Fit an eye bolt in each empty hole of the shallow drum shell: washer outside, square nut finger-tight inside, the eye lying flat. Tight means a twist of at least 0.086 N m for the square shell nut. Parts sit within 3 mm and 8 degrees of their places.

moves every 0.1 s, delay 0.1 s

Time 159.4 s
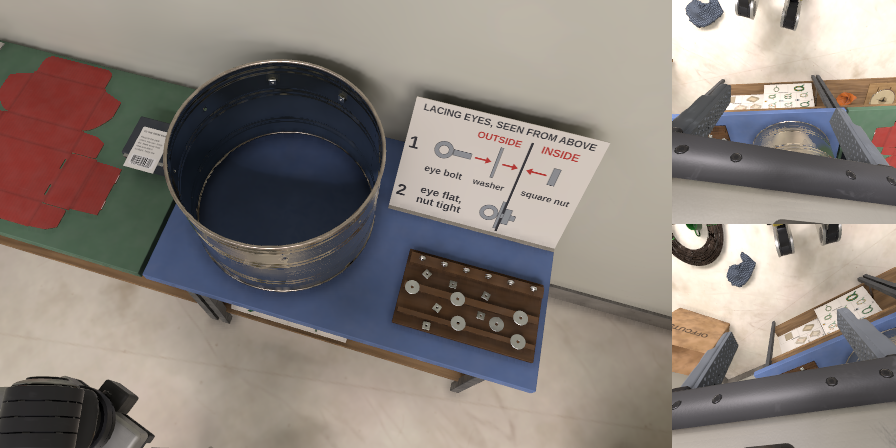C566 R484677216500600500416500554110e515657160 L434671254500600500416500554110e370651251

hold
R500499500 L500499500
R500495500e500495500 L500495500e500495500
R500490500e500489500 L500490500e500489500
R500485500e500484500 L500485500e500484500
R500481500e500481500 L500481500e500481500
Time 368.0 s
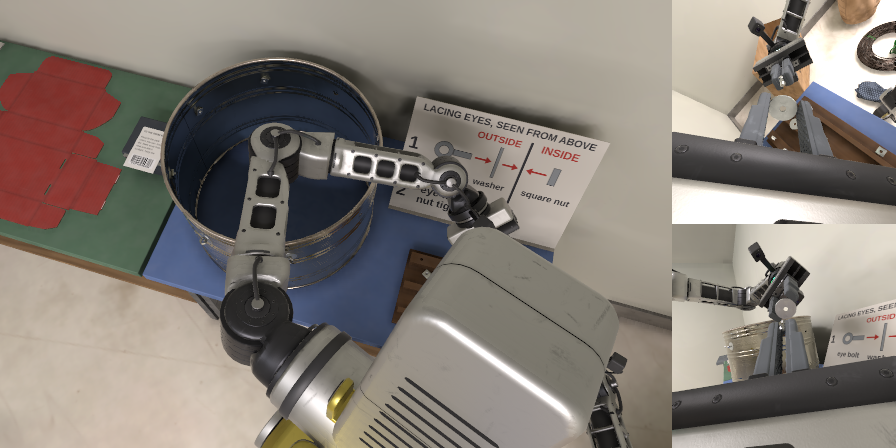C566 R588720308441450563573500568006e610716209 L578711318559551437422556472030e474678359

hold
hold
hold
L502502498
L505504495
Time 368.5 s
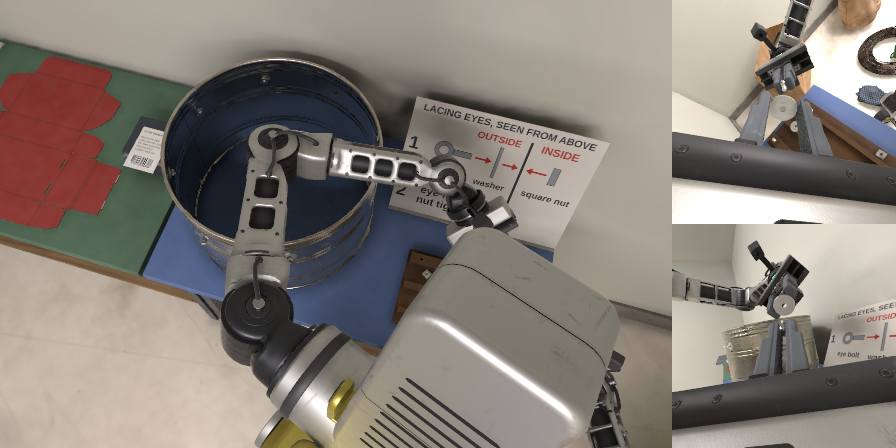C566 R588720308441450563573500568006e610716209 L578711318559550437422556472030e474678359

L508507492
L510509490
L510509489
L510509489
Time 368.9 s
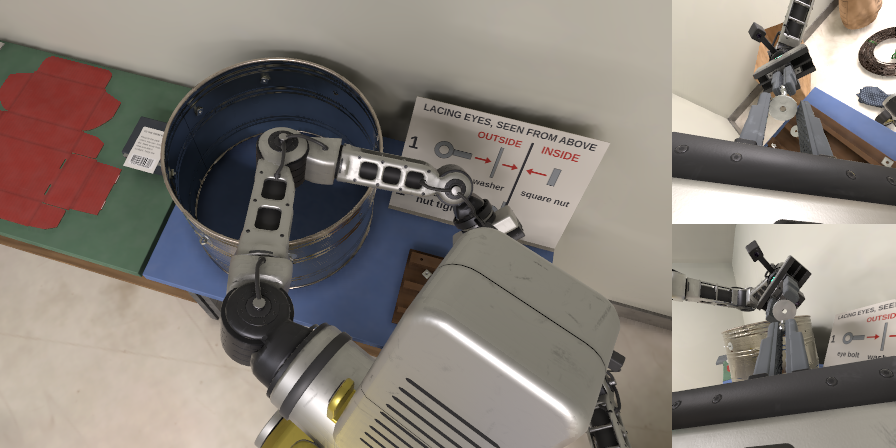C566 R588720308441450563573500568006e610716209 L581714314559550437422556472030e477680358

L508507491
L505505494
hold
L501501499
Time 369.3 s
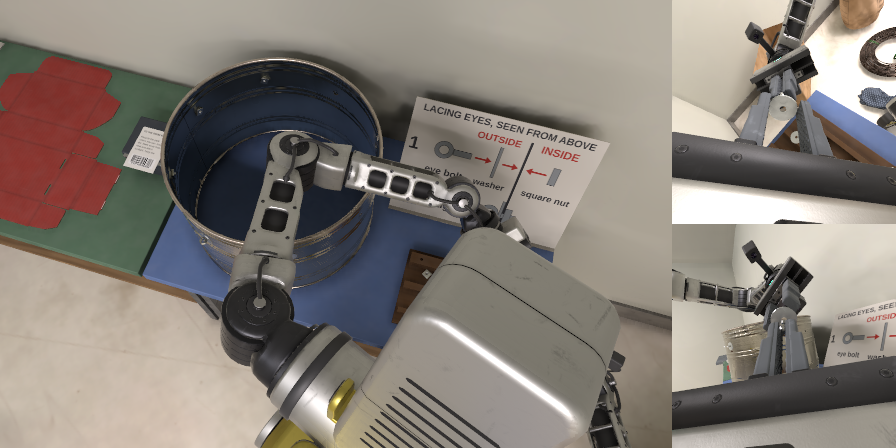C566 R588720308441450563573500568006e610716209 L584717310559550437422556472030e481682358

L500500500
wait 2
L501500499
hold
L502501498
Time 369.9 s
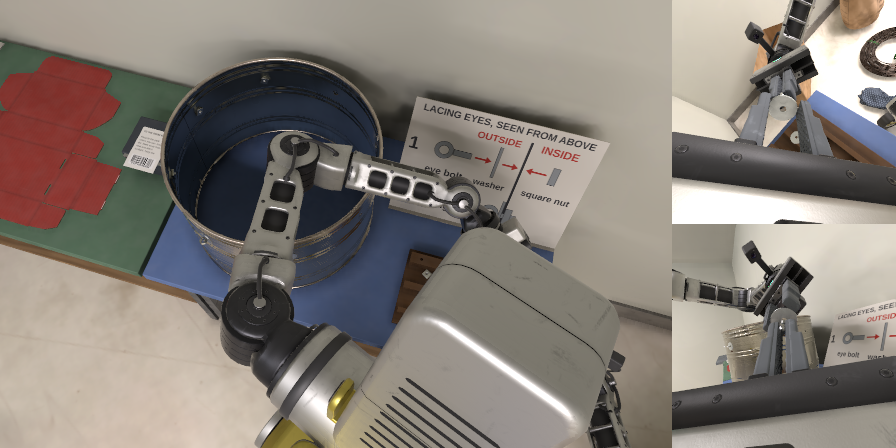C566 R588720308441450563573500568006e610716209 L584717310559550437422556472030e481682358

L503502497
L503502497
L502502497
L502502497
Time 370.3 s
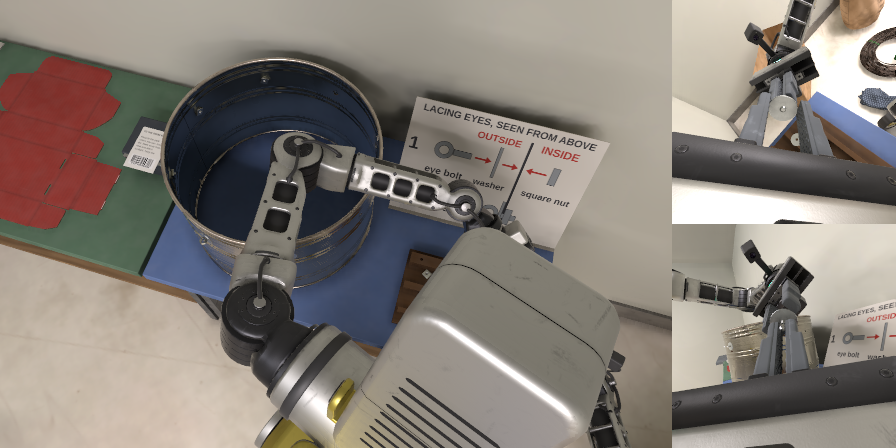C566 R588720308441450563573500568006e610716209 L586718309559550437422556472030e483682357

L503502497
L502502499
hold
hold
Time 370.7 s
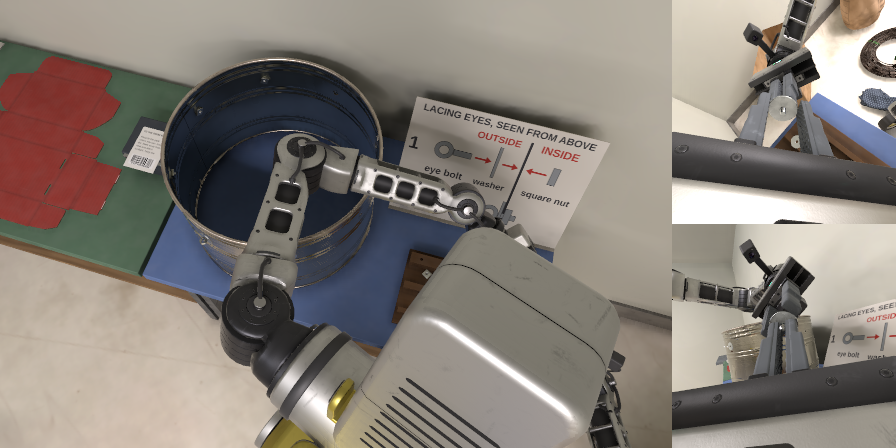C566 R588720308441450563573500568006e610716209 L586719308559550437422556472030e484683357

hold
L500500500500500500514
L500500500500500500512
hold
